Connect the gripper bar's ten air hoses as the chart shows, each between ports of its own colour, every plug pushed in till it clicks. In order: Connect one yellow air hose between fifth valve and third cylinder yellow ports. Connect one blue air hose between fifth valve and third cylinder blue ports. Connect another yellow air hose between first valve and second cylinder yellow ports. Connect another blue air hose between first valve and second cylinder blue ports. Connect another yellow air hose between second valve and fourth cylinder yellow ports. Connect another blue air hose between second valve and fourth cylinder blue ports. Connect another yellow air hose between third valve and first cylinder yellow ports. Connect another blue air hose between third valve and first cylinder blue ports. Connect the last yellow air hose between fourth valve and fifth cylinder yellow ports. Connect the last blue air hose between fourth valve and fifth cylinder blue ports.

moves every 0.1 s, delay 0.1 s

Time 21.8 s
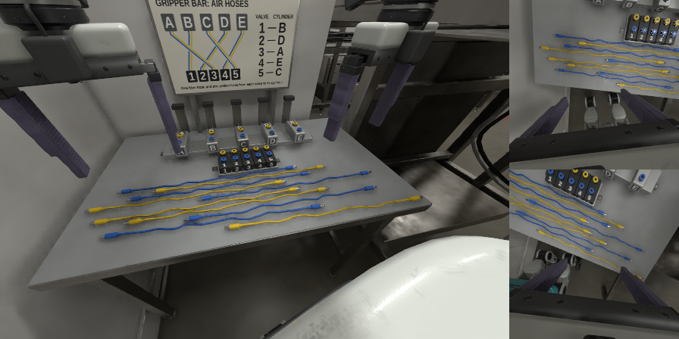C543 R552547331500600500590500544128e603484276 L448547305500600500589500545128e403504250 E473542

hold
E510500
E535501
E566502
E587503
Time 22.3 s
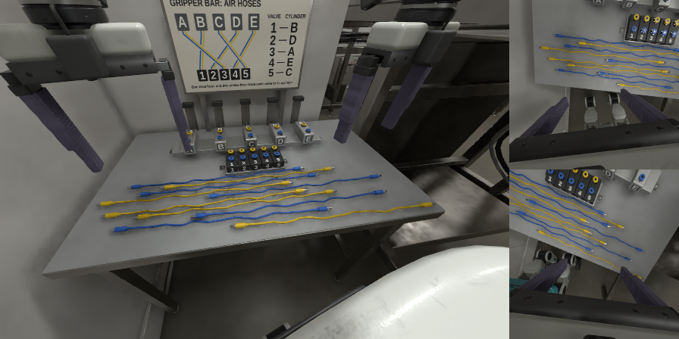C543 R560547326500600500593500537128e606484267 L454547309500600500593500537128e405504258 E478542

E589503
E568503
hold
hold
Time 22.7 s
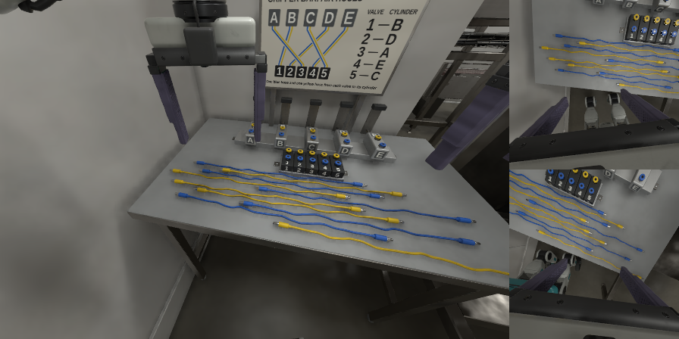C543 R591547298500600500600500501128e613484226 L486547320500600500600500502128e422503289 E499543

hold
hold
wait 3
B498500504
B491500515
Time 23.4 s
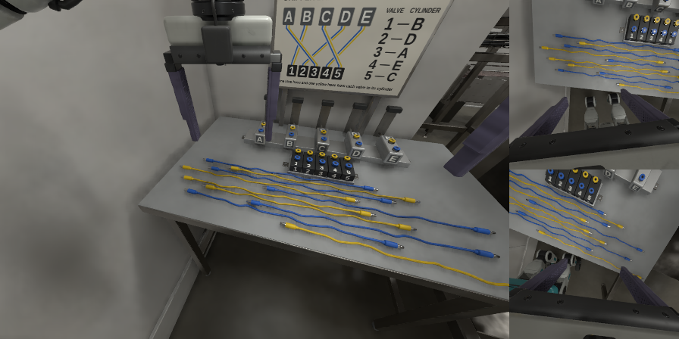C544 R592547296500600500600500500128e613484224 L488547320500600500600500500128e423503290 E500543

B482500530
R499499499 B473499545
L498499498 B466498556
R499500500 B462498564
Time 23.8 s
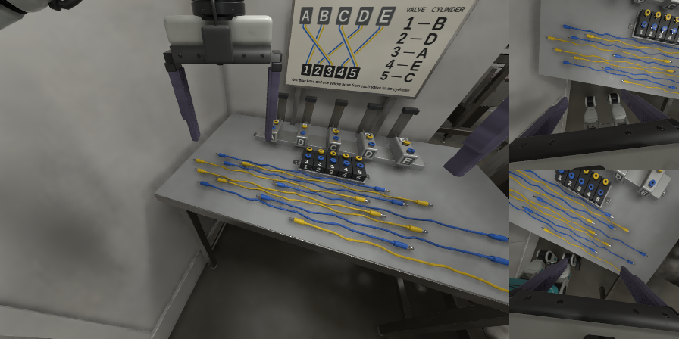C544 R592547296500600500600500500128e613484224 L488547320500600500600500500128e421503286 E500543

B460498568
B460497567
B463497563
R501500500 B468498555
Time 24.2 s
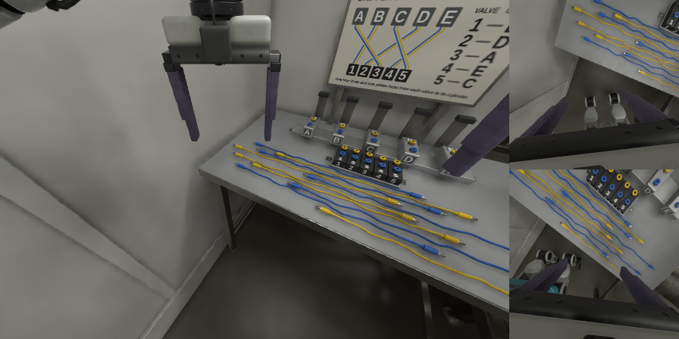C543 R592547296500600500600500500128e613484225 L488547320500600500600500500128e421504287 E500543

B474499544
B482499530
R501500500 L501500501 B492500514
R502501500 L502501502 B499500500
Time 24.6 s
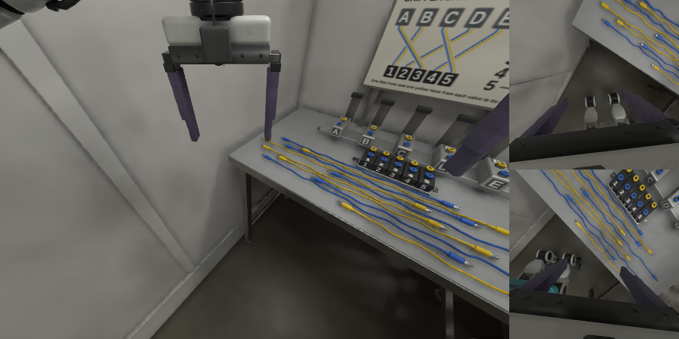C543 R592547296500600500600500500128e613484224 L488547320500600500600500500128e423504291 E500543

B501500489
B501500481
B500500473
R501500499 L501500499 B499500464
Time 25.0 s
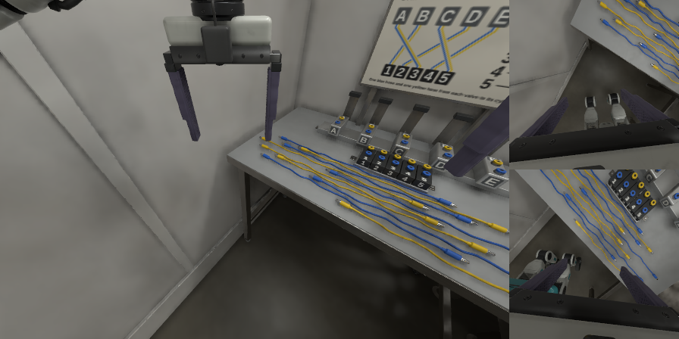C544 R592547296500600500600500500128e613484224 L488547320500600500600500500128e423504290 E500543

B499500456
B500500449
B500500443
R500500500 L501500501 B500500437
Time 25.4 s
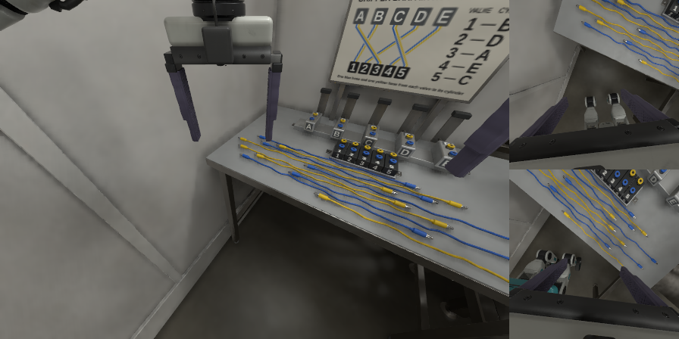C543 R593547296500600500600500499128e613484224 L488547320500600500600500500128e423504291 E500543

B500500432
B500500428
B500500425
B500500422
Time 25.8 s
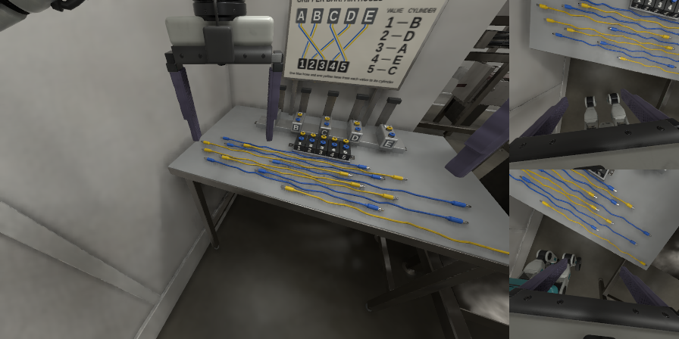C544 R593547296500600500600500499128e614484220 L488547320500600500600500500128e426503293 E500543

B500500421
R501500499 B500500420
B500500421
B500500423
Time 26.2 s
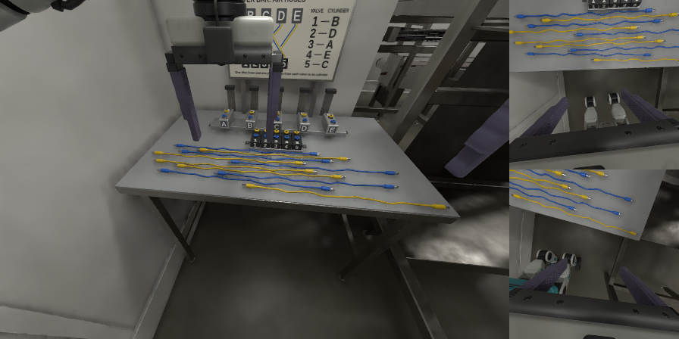C544 R593547295500600500600500499128e614484220 L488547320500600500600500500128e426503293 E500543

B500500426
B500500430
B500500434
B500500439
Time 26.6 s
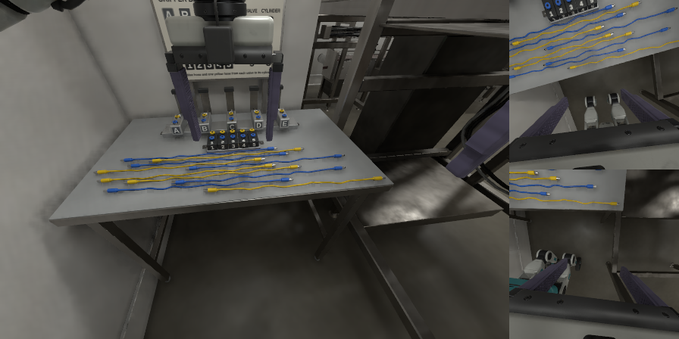C544 R593547295500600500600500500128e614484220 L488547320500600500600500500128e426503292 E500543

R499500501 B500500446
B500500453
L499500500 B500500460
B500500468
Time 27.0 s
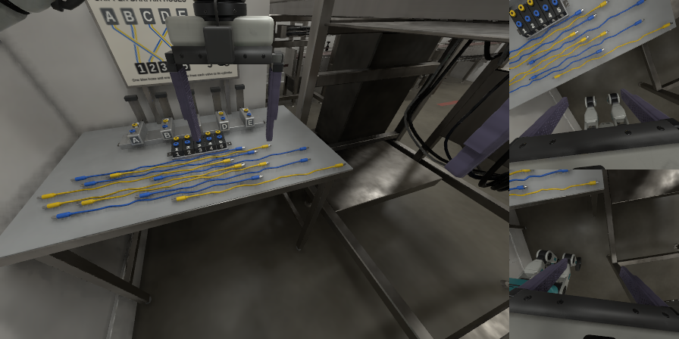C544 R593547296500600500600500500128e614484223 L488547320500600500600500500128e424503291 E500543

B500500476
L499500500 B500500485
R499500501
L499500500 B505500507
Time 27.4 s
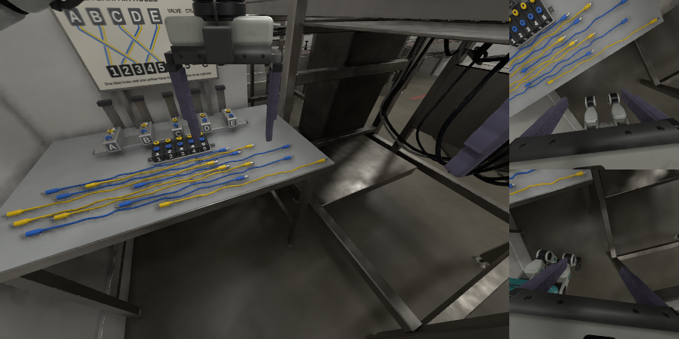C543 R593547296500600500600500500128e613484224 L488547320500600500600500500128e423503291 E500543

B515500522
R499500502 B527501538
L499501503 B537502552
L498501502 B543502561
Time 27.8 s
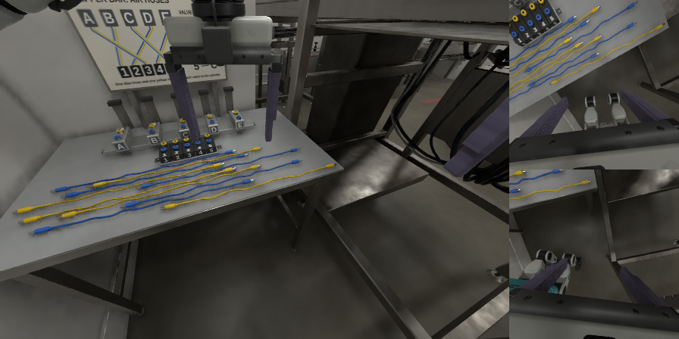C543 R592547296500600501600500500128e613484224 L488547320500600500600500500128e423504291 E500543

R499500501 B546503565
R499500501 B546503566
B543503562
B537502553
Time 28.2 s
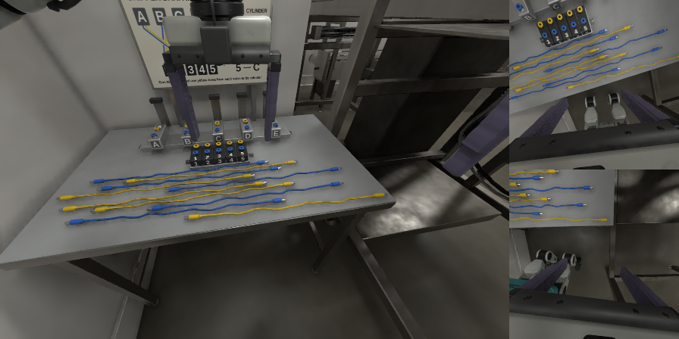C544 R592547296500600500600500500128e613484229 L488547320500600500600500500128e421504291 E500543

B528501540
R501499498 B517500525
L501499498
R502500497 L502499498
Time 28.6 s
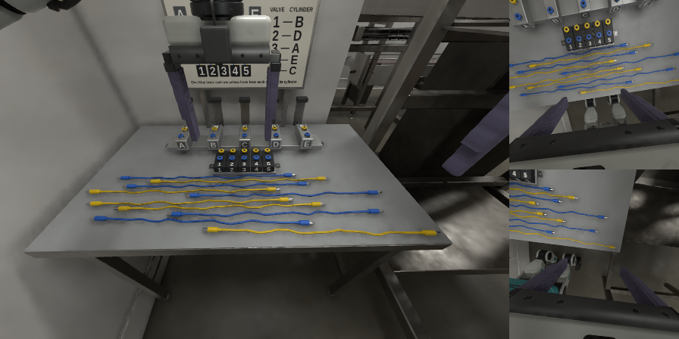C544 R592547296500600500600500500128e613484224 L488547320500600500600500500128e423503290 E500543

R501500497
hold
hold
hold
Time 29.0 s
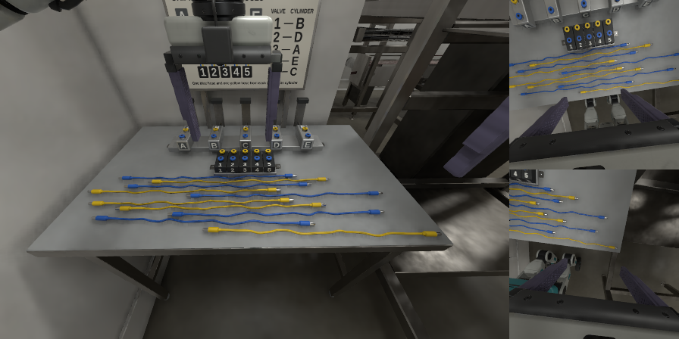C544 R592547296500600500600500500128e613484224 L488547320500600500600500500128e423504290 E500543

hold
R503499496501501500460 L496502501499498497460
R506497492502502500460e509509489 L491504503497496494460e482503497
R508494486503503499460e511512483 L485506505495494490460e473504494
